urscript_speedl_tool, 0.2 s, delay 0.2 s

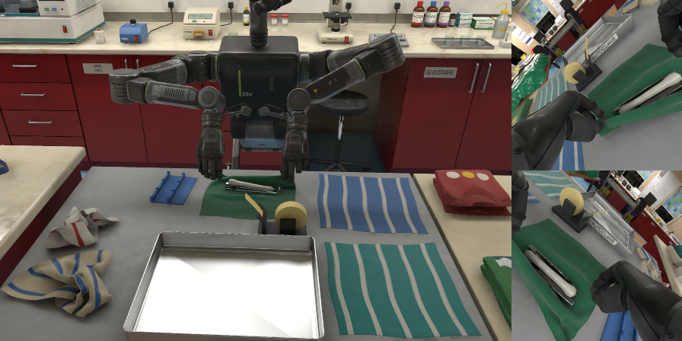R -116 666 1110, 0 100 0, 1 0 -100, 0, tips 15 47 122, 21 55 125, 4 54 124, -13 51 122, -27 52 109. L 96 670 1101, 1 100 0, 14 0 99, 0, tips 19 -46 123, 29 -52 125, 5 -48 122, -10 -43 56, -22 -42 51. Base. Camera 1520, 0 51 86, 100 0 0

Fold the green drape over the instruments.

speedl(in_tool([0.000, 0.000, 0.000, 0.00, 0.00, 0.00]), a=5) # right
rq_move(255) # right
set_thumb([0.003, 0.023, -0.005]) # right
set_index([0.000, -0.017, -0.004]) # right
set_middle([0.000, -0.009, 0.000]) # right
set_ring([0.000, 0.000, 0.000]) # right
set_little([0.000, 0.000, 0.000]) # right
speedl(in_tool([0.000, 0.000, 0.000, 0.00, 0.00, 0.00]), a=5) # left
rq_move(255) # left
set_thumb([0.000, 0.000, 0.000]) # left
set_index([0.000, 0.000, 0.000]) # left
set_middle([0.000, 0.000, 0.000]) # left
set_ring([0.000, 0.000, 0.000]) # left
set_little([0.000, 0.000, 0.000]) # left
set_base([0.000, 0.000, 0.00])
